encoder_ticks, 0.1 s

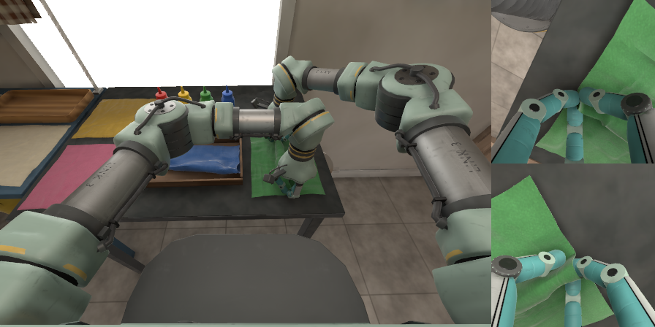R joints 94 14 -111 60 -103 83 -104, 641 -111 13, 9 1 -100, 56 -83 4, 9, tips 0 -18 144, -2 -2 141, -14 8 143. L joints 82 -6 -90 85 -128 109 118, 408 -129 16, -8 0 -100, 46 89 -4, 4, tips 0 16 145, 3 1 145, -11 -4 146. Torso joints 281. Base. Head 0 50. Camera 103 0 511, 64 0 -77, 0 -100 0
3117,2209,782,2734,871,2995,870,9,0,-18,144,-2,-2,141,-14,8,143,2985,1983,1024,3015,590,3290,3392,4,0,16,145,3,1,145,-11,-4,146,281,0,0,2048,2047,2617

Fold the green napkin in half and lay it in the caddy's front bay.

3113,2209,778,2732,867,2993,869,5,0,-12,143,-6,-3,140,-10,6,142,2985,1982,1024,3012,590,3289,3391,0,0,13,143,-8,4,139,0,0,140,280,0,0,2048,2047,2617
